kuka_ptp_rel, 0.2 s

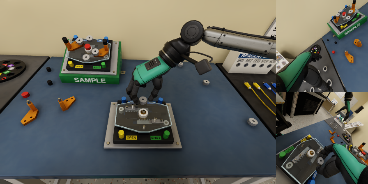R joints 114 64 -100 112 121 -60 -46, 455 -139 70, 1 1 -100, 6 100 1, 30, tips 15 24 124, 24 69 125, 6 70 126, -10 40 66, -21 39 60. L joints 56 84 -24 116 82 -76 21, 496 346 155, 0 0 -100, -99 17 0, 96, tips 15 12 123, 21 -106 124, 4 -106 125, -13 -107 122, -28 -104 102. Torso joints 181. Base. Head -16 32. Camera 175 -25 380, 69 -23 -69, -26 -96 5

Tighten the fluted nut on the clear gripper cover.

R: PTP_REL {A1 -3.35, A2 -5.89, A3 3.23, A4 -8.15, A5 5.78, A6 -11.26, A7 -17.60}
R: GRIP(30.3)
L: PTP_REL {A1 0.10, A2 -0.12, A3 0.03, A4 0.04, A5 -0.09, A6 -0.17, A7 0.07}
